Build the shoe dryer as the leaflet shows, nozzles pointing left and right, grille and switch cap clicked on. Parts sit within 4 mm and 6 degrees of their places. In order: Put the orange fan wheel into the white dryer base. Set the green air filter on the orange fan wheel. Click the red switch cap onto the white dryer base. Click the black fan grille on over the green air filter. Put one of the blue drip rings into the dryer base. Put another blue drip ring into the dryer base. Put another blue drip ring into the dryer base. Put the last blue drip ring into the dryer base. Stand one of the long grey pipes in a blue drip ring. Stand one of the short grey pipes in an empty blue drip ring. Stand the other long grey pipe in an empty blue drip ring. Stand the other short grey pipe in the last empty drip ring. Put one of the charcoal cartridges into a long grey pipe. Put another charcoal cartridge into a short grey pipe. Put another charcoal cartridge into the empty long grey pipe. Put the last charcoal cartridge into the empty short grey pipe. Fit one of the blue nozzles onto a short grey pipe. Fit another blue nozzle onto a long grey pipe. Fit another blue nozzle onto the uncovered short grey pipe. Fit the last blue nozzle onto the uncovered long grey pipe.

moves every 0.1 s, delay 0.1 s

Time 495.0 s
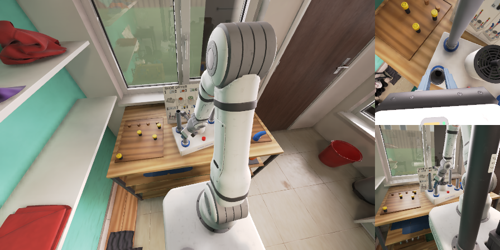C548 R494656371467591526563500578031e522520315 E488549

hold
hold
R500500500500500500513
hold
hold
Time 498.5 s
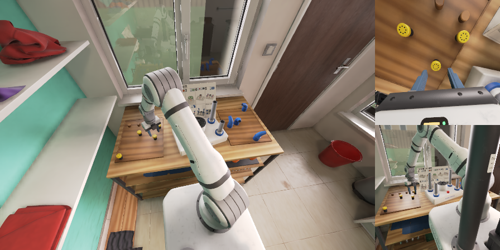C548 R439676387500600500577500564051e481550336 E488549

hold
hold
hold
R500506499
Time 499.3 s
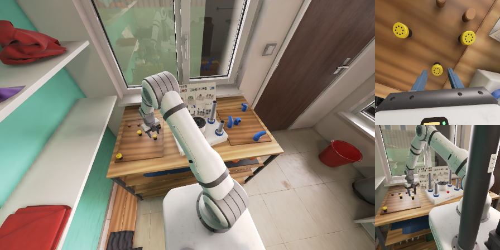C548 R438682387500600500577500564051e479554338 E488549

R500507500
hold
hold
R500500500500500500467
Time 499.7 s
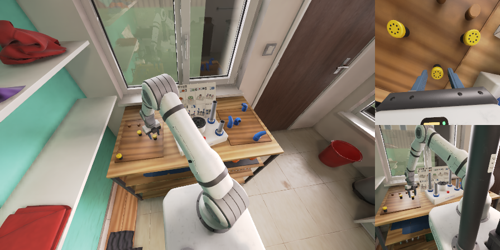C548 R438686387500600500577500564051e477556340 E488549

hold
hold
hold
hold
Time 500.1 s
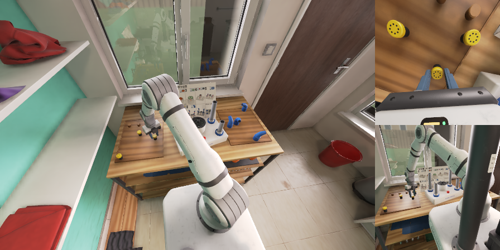C548 R438686387500600500577500564031e478556340 E488549

hold
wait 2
R500492500
R501482500
R504469498
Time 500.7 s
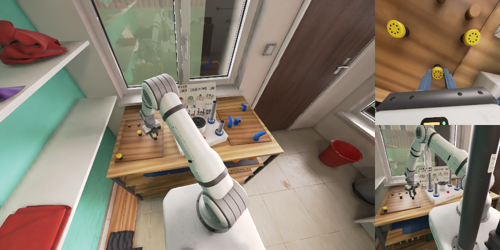C548 R438685387500600500577500564029e478556339 E488549

R508460496
R518454493
R528452490
R540456485
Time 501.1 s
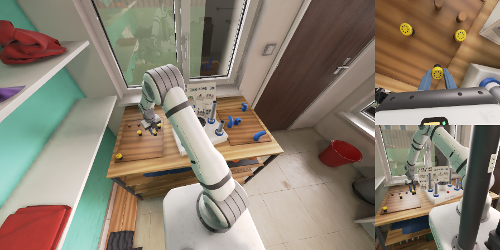C548 R442669386500600500576500564029e484545334 E488549

R548462483
R552469486
R552472491
R554474498
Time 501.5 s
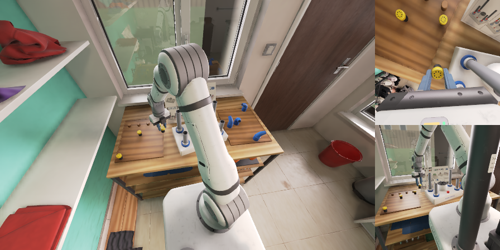C548 R461652381499600500577500564029e499530323 E488549

R555474506
R556474515
R556474521
R556475526
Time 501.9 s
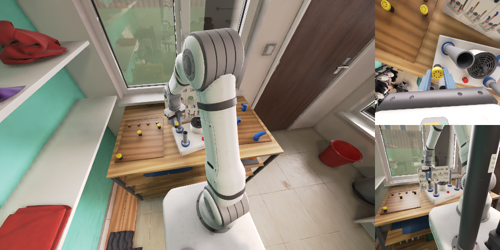C548 R483641383499600500577501564029e513522317 E488549

R555475529
R554476532
R553476535
R553477536
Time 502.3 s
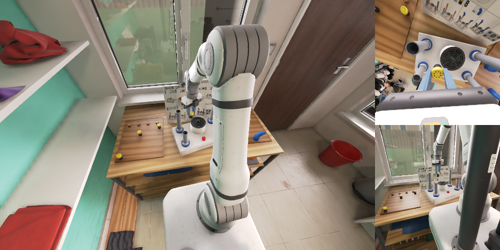C548 R503631393499600500577501564029e523521318 E488549

R552478536
R552479536501499499500
R551481535
R544486531
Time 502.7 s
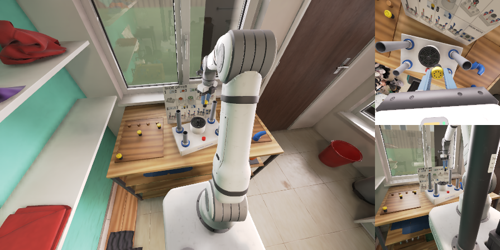C548 R528621411500600500576500565029e530524325 E488549

R535492524
R521500515
R510507507
R503508502
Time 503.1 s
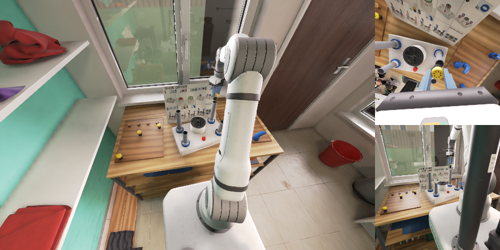C548 R543617422500600500576500565029e536529333 E488549

R500506500
R500504500
hold
R500501500
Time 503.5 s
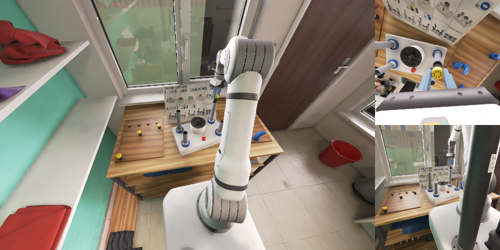C548 R544620422500600500576500565029e536530334 E488549

hold
hold
R500501500
R500503500
R499505500
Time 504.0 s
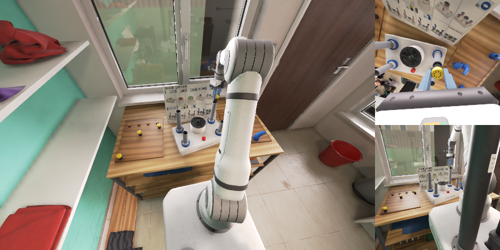C548 R544620422500600500576500565029e536530334 E488549

R499505501
R500505501
R500506500
R500506500
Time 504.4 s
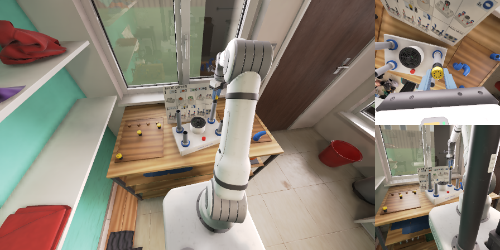C548 R543623423500600500576500565029e536531335 E488549

R500506500
R500505500
R500505499
R500505499
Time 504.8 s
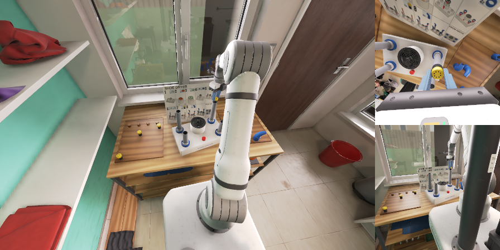C548 R543625423500600500576500565029e536532336 E488549

R500506500
R500506500
R500505500
R500505500
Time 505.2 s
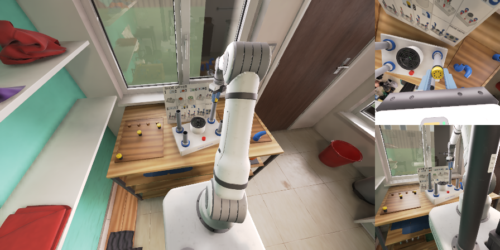C548 R543628423500600500576500565029e536532337 E488549

R500505500
R500505500
R500504500
hold
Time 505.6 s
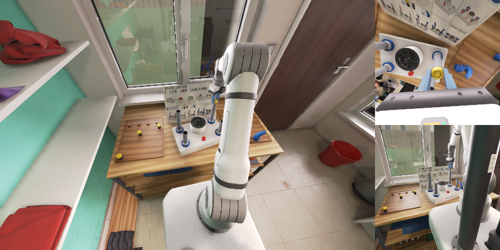C548 R543630423500600500576500565029e536533337 E488549

R500501499
hold
R501501500
hold
